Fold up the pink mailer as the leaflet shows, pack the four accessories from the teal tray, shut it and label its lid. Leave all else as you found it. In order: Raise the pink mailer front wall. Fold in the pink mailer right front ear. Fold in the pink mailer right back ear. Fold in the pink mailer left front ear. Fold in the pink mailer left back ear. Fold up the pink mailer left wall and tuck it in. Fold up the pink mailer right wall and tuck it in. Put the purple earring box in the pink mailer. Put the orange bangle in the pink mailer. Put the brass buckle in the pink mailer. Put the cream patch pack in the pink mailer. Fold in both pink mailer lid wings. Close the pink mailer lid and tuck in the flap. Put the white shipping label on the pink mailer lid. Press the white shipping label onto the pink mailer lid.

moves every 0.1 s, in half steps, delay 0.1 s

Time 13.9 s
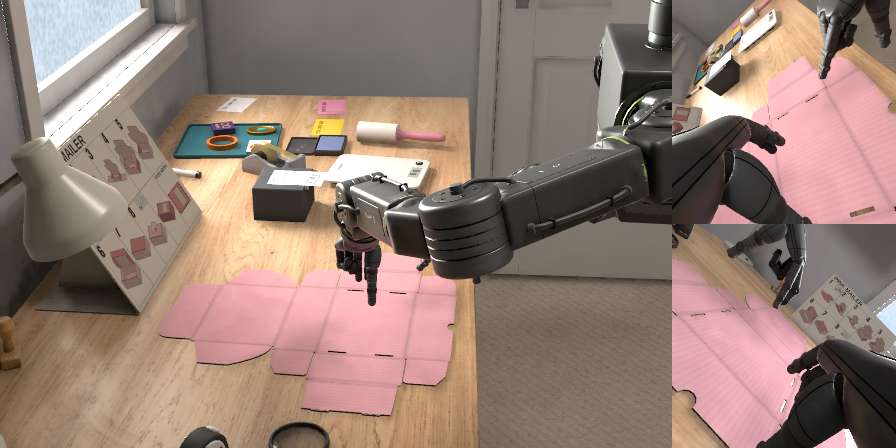C525 R546690610472596501404472501061t513489603i513589604m505536563r492533555l482532550e632677660 L510681581501599490510490401081t513511603i520411604m505410605r491466556l482468550e535615495

hold
L504498501
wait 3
R502514497498500499500t500503501i500497501e514502488 L495516514503504500500t500497501i500506501m500503500
R502530494500500497500t500508501i500492501e524504476 L489538529506508502500t500491501i500508501m500509500
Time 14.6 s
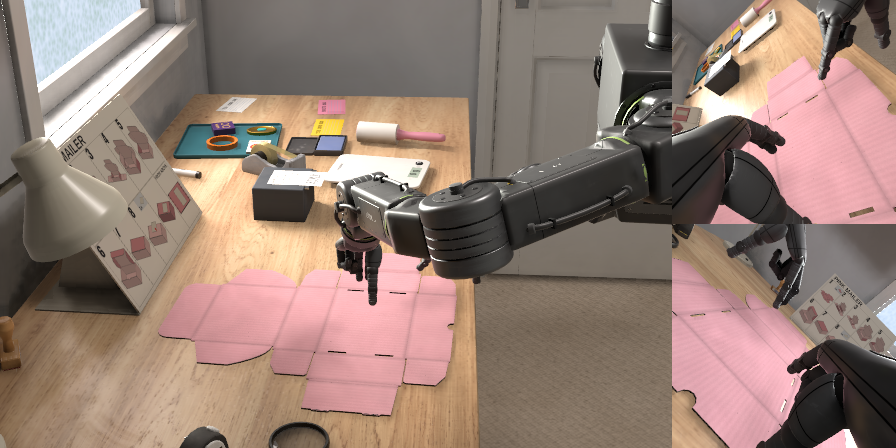C525 R546690610472596501404472501061t513489603i513589604m505536563r492533555l482532550e632677660 L510681581501599490510490401081t513511603i520411604m505410605r491466556l482468550e535615495

R502548490t500511497i500489496e527504472 L481564548510512502500t500488501m500512500
R504558488501500496500t500511492i500487489e519504479 L477578560513514502500t500494500i500505500m500505500
R504558488t500511487i500489487e512502486 L477578560513512502500t500496500i500505500m500505500
R504548491498500496500t500510489i500491491e507502493 L482566551512510501500t500495500i500503500r500500499
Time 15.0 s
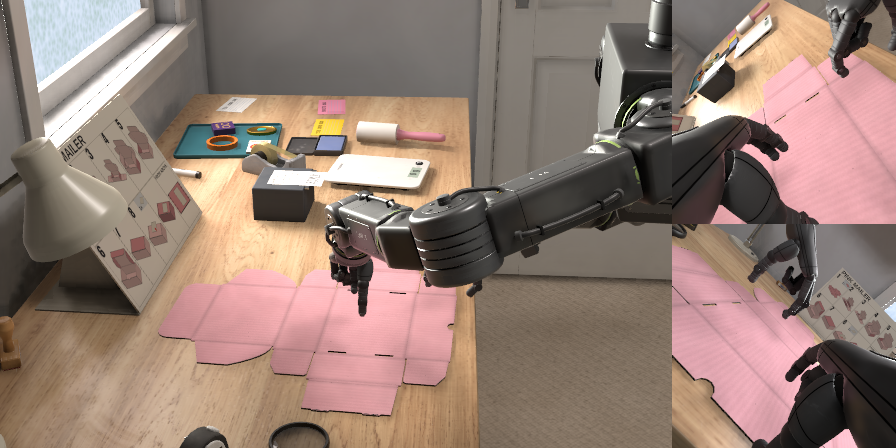C525 R546698608474597501403474501039t513503599i513572597m505536563r492533555l482532550e635677657 L507691589501600495503495400067t513500604i520421605m505421605r491466556l482468550e534622502

R502530494t500503499i500499500m500500499e503502495 L490542532t500484500i500507500m500509499r500500498l500500498
R502514497t500509499i501492498m500500498r500501499l500501498 Lt500499500i500501500m500501500r500500499l500499500
Rt500503498i500498499m501500500r500501500l500501500 Lt500504500r500500501
Rt500500496r500500501 Lr500500501l500500501
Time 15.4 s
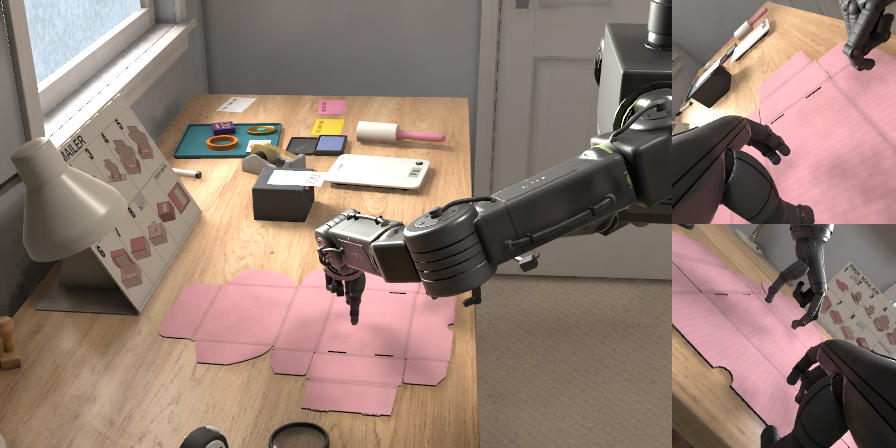C525 R546704607476597500403476501025t513513593i513564592m505536562r492534555l482533549e637678656 L505698594501600499499499400054t513492605i520425605m505426605r492466555l482467550e533628509

Rt500499498i500501500m500500501l500500501
Ri500501500
R502502501 L502504501
R499508502 L502512501
R499516502 L500520500
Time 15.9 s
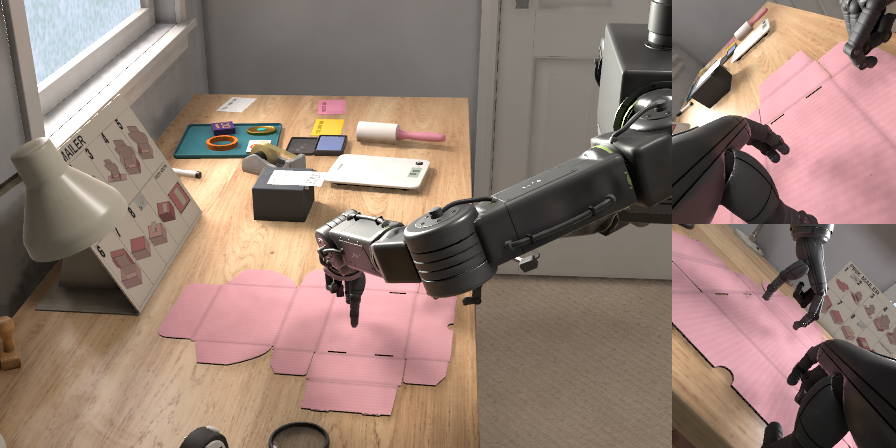C525 R546704607476597500403476501026t513513590i513565592m505536563r492534556l482533550e637678656 L505698594500600499499499400061t513497605i520424605m505424605r492466556l482467550e533629509

R499520502 L500524500
R496516502 L502524501
R492510501 L502524501
R486504502 L502524501
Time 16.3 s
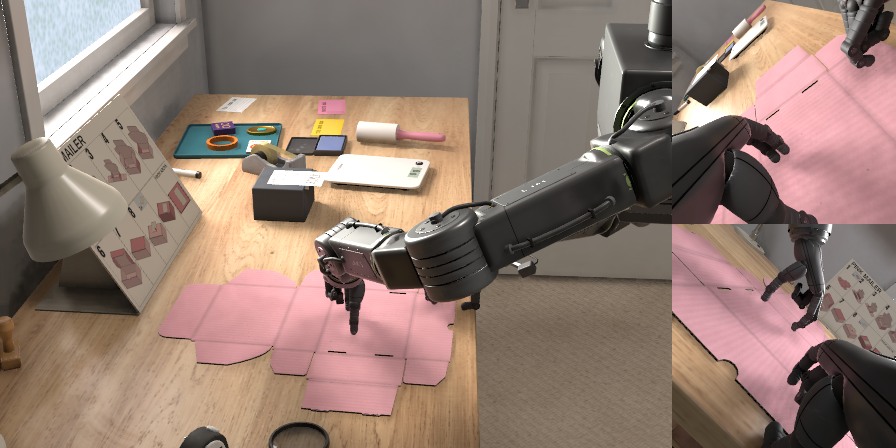C525 R545707607476597500403476501026t513513590i513566592m505536563r492534556l482533550e637678656 L505702594500600499499499400061t513497605i520424605m505424605r492466556l482467550e534631510

R486500502 L500526500
R488500504 L500522500
L501520498
R494498501 Li500499500m500498501
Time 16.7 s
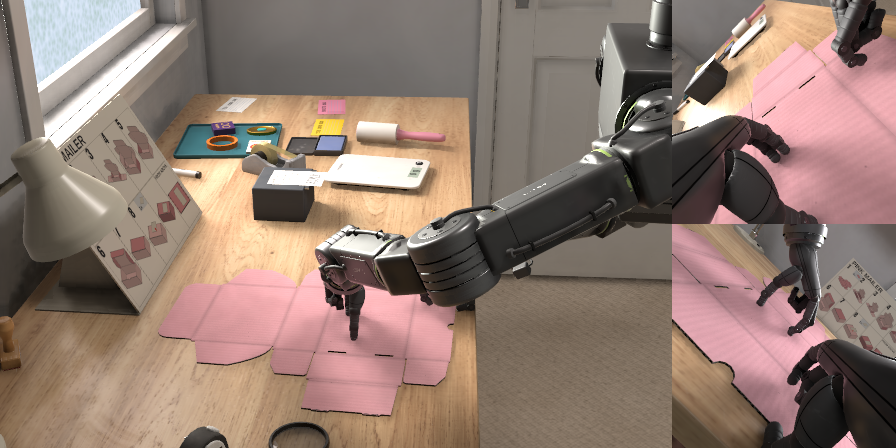C525 R543707607476597500403476501026t513513590i513566592m505536563r492534556l482533550e635678655 L505704595500600500499500400061t513498605i520424605m506425605r492466556l482467550e534633511

R494492501
R494486501t500501500 Lm499497501
R494480501 Li500498500
R494476501
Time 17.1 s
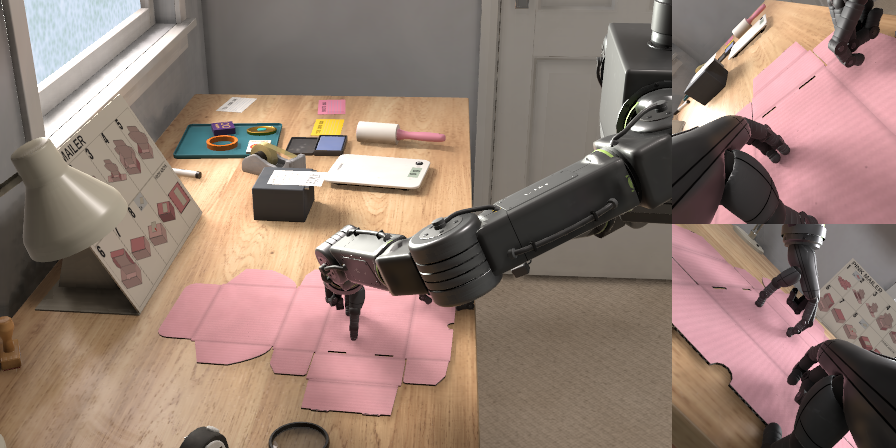C525 R543706608476597500403476501027t513512591i513566592m505536563r492534556l482533550e634678655 L505704595500600500499500400061t513498605i520425605m506425605r492466556l482467550e534633511

R494474501t499502499 Lm499496502
R494478501
hold
Li500497500m499495502
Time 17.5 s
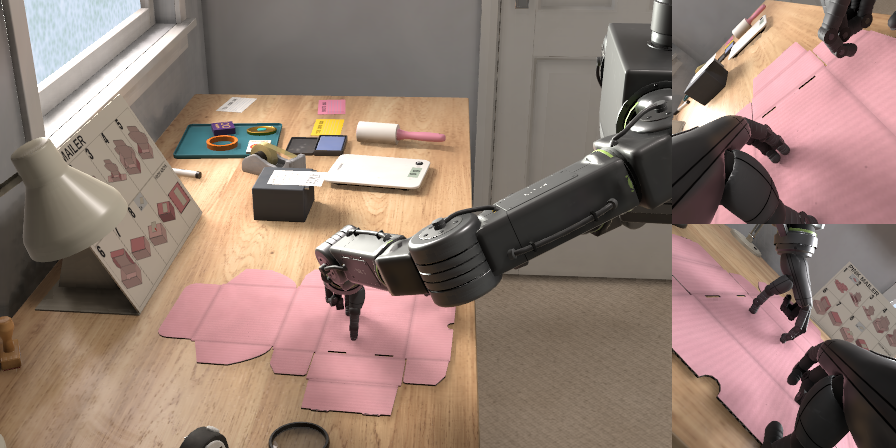C525 R542702608476597500403476501025t513513590i513566592m505536563r492534556l482533550e633678655 L505704595500600500499500400061t513498605i520424605m506425605r492466556l482467550e534633511

hold
hold
Lm499494502
Li500501500
R497500500 Li500502500m499493502
Lt499499500
Lm498492502
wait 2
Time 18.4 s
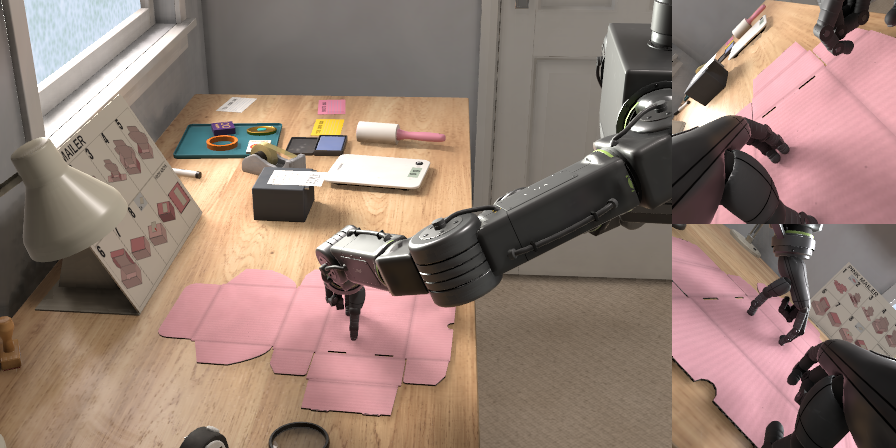C525 R542701608476597500403476501025t513514590i513566592m505536563r492534556l482533550e632679655 L505704595499600500499500400061t513498604i520423605m506425605r492466556l482467550e534633511

R510508497 Lt500499500m498492502
R521514495 Lm499491502
R522520496
R517522497
R507526500 Lt500499500m498490502
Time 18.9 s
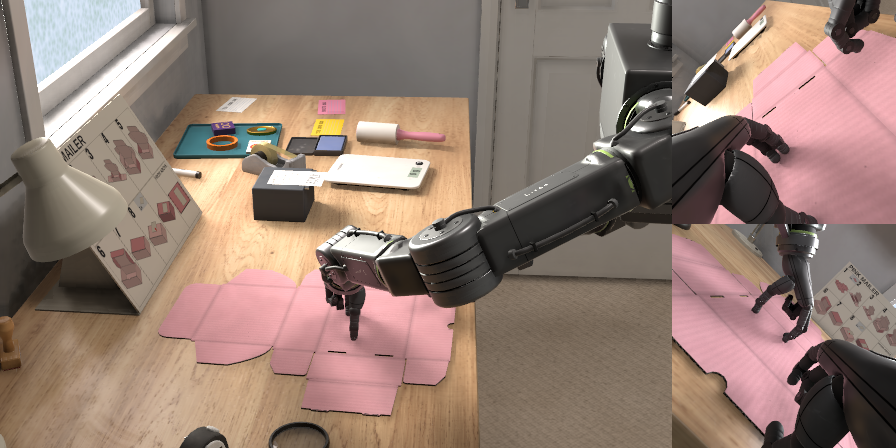C525 R544703607476597500403476501025t513514590i513566592m505536563r492534556l482533550e635678655 L505704595499600501499501400061t513498604i520423605m505425605r492466556l482467550e534633511

R500524500
R490518503
R485508504
R479504505 Lm498490502
